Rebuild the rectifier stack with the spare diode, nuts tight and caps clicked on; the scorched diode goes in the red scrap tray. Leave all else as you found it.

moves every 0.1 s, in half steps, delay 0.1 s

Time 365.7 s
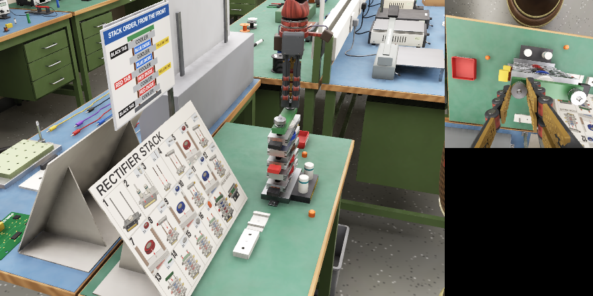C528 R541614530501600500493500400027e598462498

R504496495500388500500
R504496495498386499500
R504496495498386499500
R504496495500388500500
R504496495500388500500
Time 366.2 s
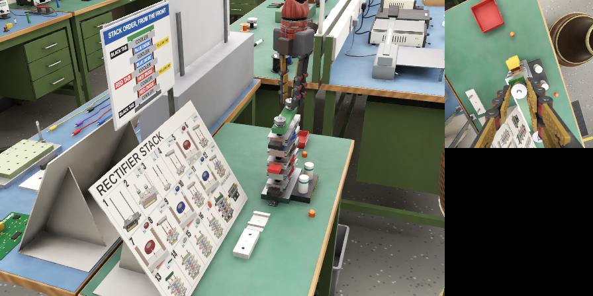C528 R541614530500600500583500444027e598461498

R504496495498388499500
R504496495498388499500
R504496495498388499510
R502496497500388500507
R502496497500396500500
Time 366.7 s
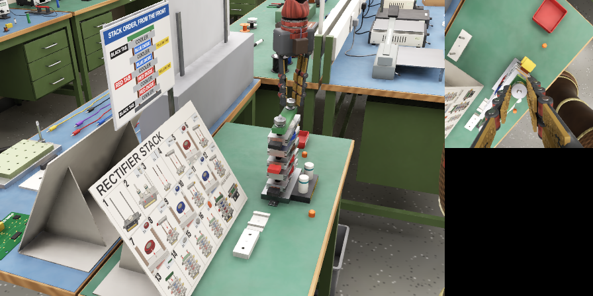C528 R541614529500600500586500552027e599461497

R502496497498434499500
R502496497500474500500
R503496500500496500500
hold
hold
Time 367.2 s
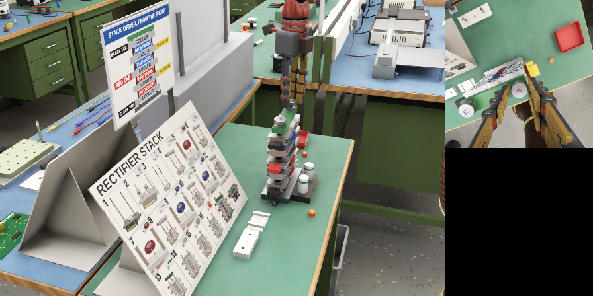C528 R541614529501600500567500575035e598462498

hold
R502496497500546500500
R502496497500592500500
R502496497503610500500
R501496498503610500500
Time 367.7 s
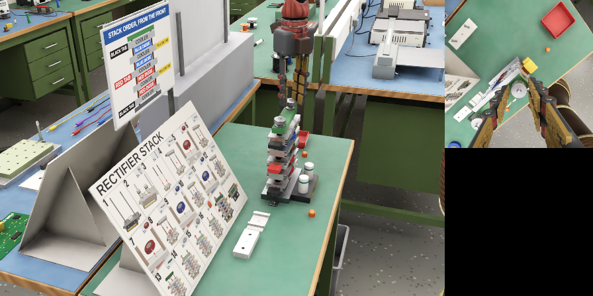C528 R541614529501600500595499530035e599461498

R501496498500610500500
R501496498500610500500
R501498498500610500500
R502498497502610501500
R504496498500612500500
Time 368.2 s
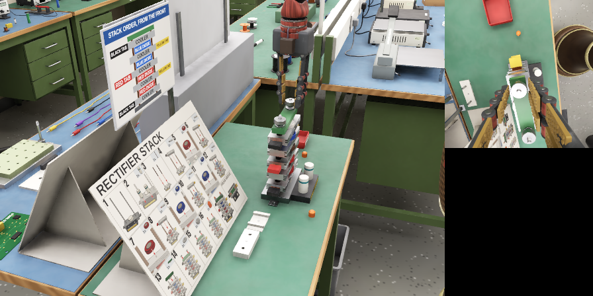C528 R541614529501600500576500435035e598462498

R502496497500612500500
R501496498500610500500
R502496497500610500500
R503496500500610500500
R504496498501610498500
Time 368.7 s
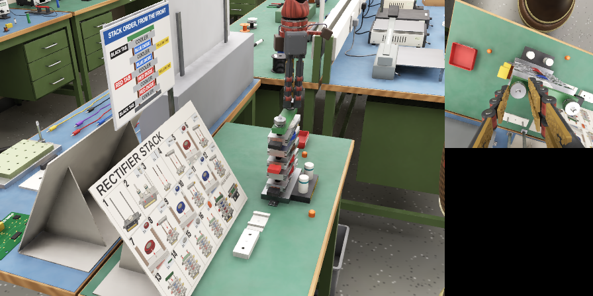C528 R541614529500600500483500401035e599462498

R502496497501610498500
R500496497502610501500
R501496498502612501500
R504496498500612500500
R504496498500610500500
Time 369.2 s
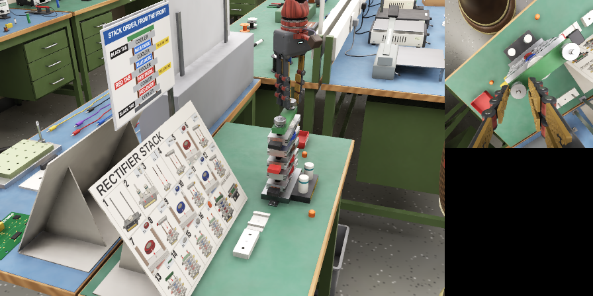C528 R541614529501600500407501464035e599462497

R501498498500610500465
R501496498502610501500
R502496497502604501500
R502496497500566500500
R502496497500516500500
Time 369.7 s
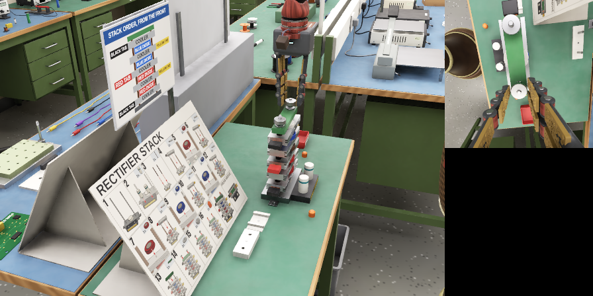C528 R541614529501600500413501550029e599462498

R502496497500458500500
R502496497500412500500
R502496497500392500500
R501496498500390500500
R501496498500390500500
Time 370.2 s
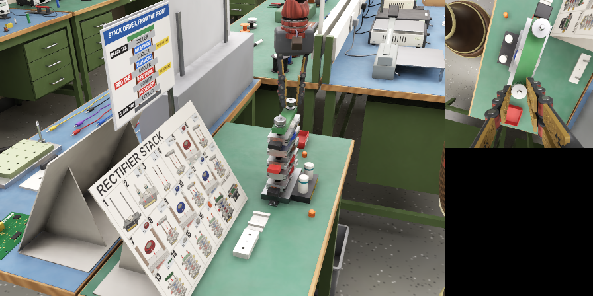C528 R541614529501600500402501480027e599462497

R501496498500390500500
R501496498498390499500
R501496498498388499500
R501494496500388500500
R501494496499390502500
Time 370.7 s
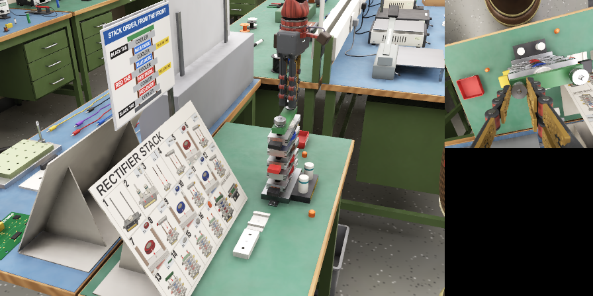C528 R541614530501600500466501406027e599462497

R501494496499390502500
R501494496500390500500
R501494496498390499500
R501494496497390500500
R502494494497390500500
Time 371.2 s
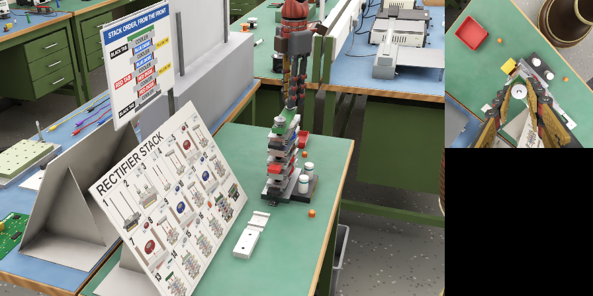C528 R541614530501600501562500422027e599462497

R502494494498390499500
R504496495500388500500
R504496495499388502500
R504496495497390500500
R504496495498390499500
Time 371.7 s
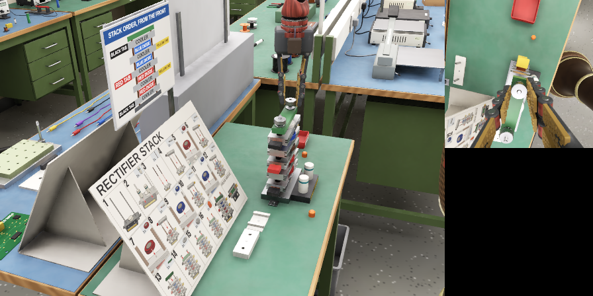C528 R541614530500600500599500513027e599461497

R504496495500390500500
R504496495500398500500
R504492495498436499500
R504490495498476499500
hold
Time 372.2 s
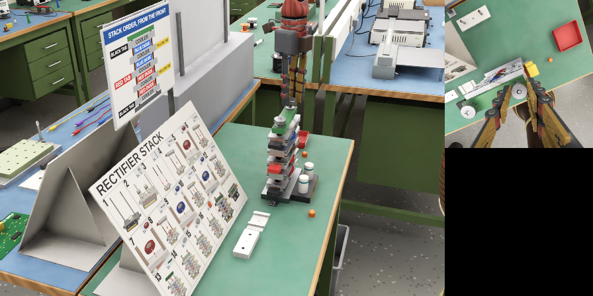C528 R541613529501600500567499574027e599461497

R504494498
hold
hold
R502472497
R504448498500502500500
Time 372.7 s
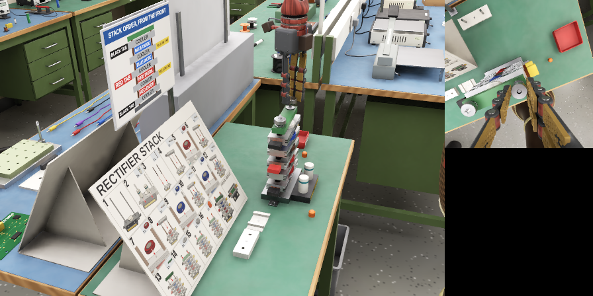C528 R541611529501600500567499574027e600460497

R503448510500510500500
R498470529500522500500
R488504560500548500500
R481536585500572500500
R483568589500586500500
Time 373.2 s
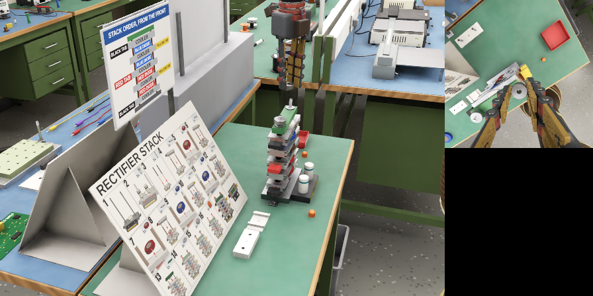C528 R540606538501600500584499554027e601459499

R488588580502588501500
R493602561504588501500
R495608545506588502500
R496614530506590502500
R497618523503588502500
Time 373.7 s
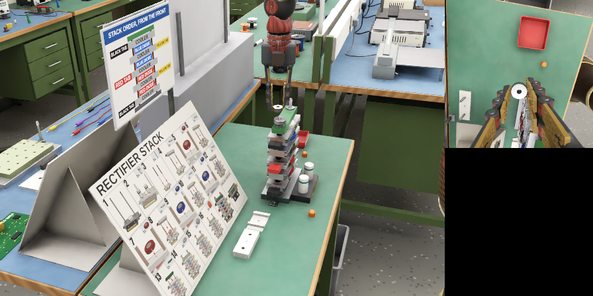C528 R536636557501600499595498467027e589485517

R499622514503576502500
R501620508503558502500
R502600501502534501500
R502574497502512501515
R501544496
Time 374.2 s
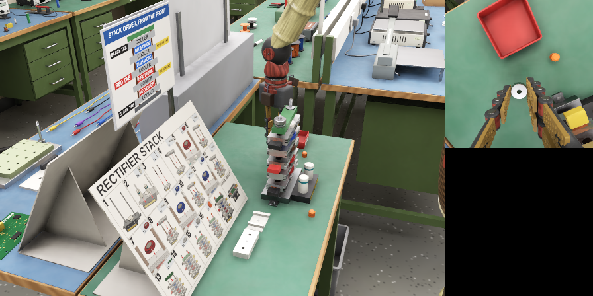C528 R536665560501600499571499430027e583508524

R502524497
R501506498
hold
hold
hold
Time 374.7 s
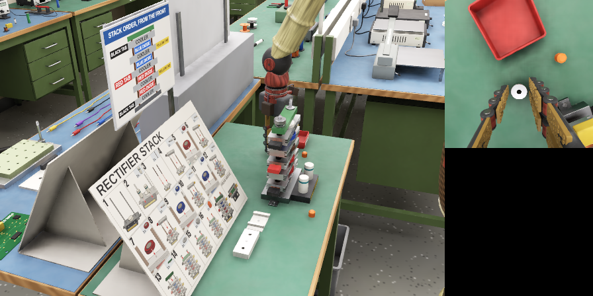C528 R536669560501600500571499430043e582511524

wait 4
R501496498
hold
hold
R501496498
hold
R501492498
R502468497500502500500
R502442497500508500500
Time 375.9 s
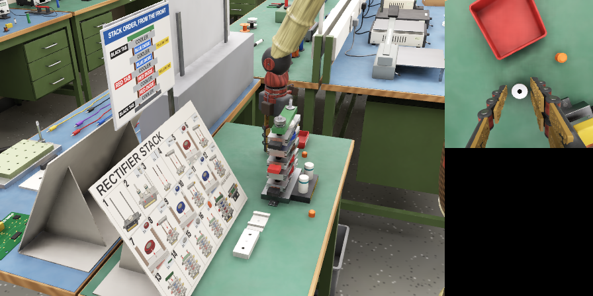C528 R536667559501600500571499430043e582509524

R501424496502522501500
R503420492500542500500
R502418491500564500500
R500418490500584500500
R500420484498598499500
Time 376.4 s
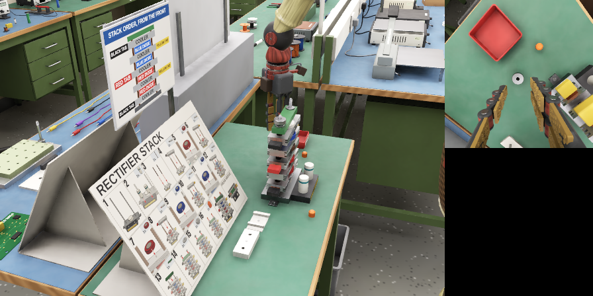C528 R535647558500600501532501405043e587492519

R501420480498604499500
R501420476500606500500
R501422473500606500500
R499424469497606500500
R499426463497606500500
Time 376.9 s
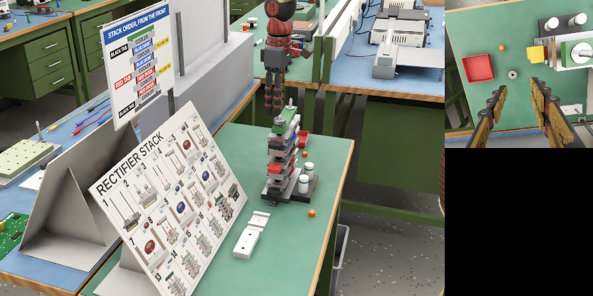C528 R535628553500600501448501415043e591479513

R498428458498608499500
R499432453498608499500
R498438448500606500500
R498442442500606500500
R499448438498608499500
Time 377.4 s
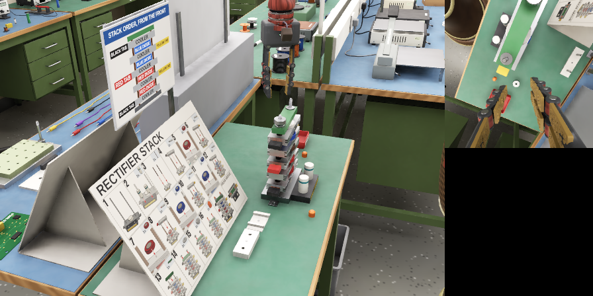C528 R534610539500600501400500507043e597463501

R497454433498608499500
R498462429498606499500
R496470425499606502500
R498482422499606502500
R497492421500602500500
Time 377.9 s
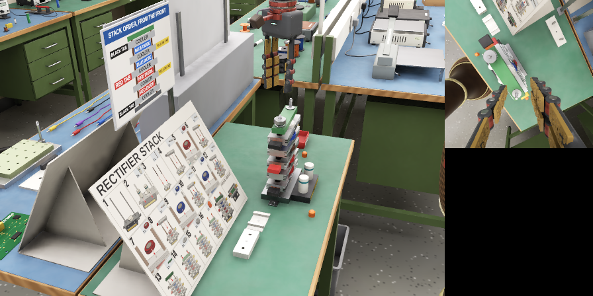C528 R533601521500600501451499587043e601456490

R495508422498590499500
R496522428497574500500
R499544443499550502500
R499556463500528500460
R501550483500512500460
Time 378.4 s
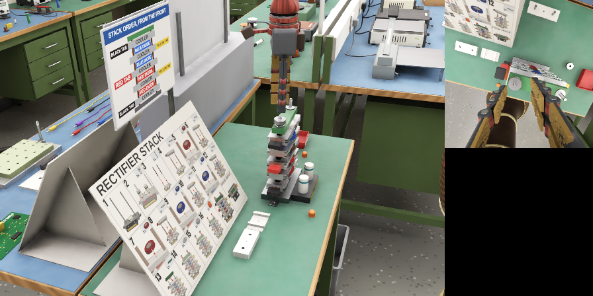C528 R532610504501600501507499600043e596459483

R501536496499504502460
R503518500
hold
R503496500500500500460
R503496500
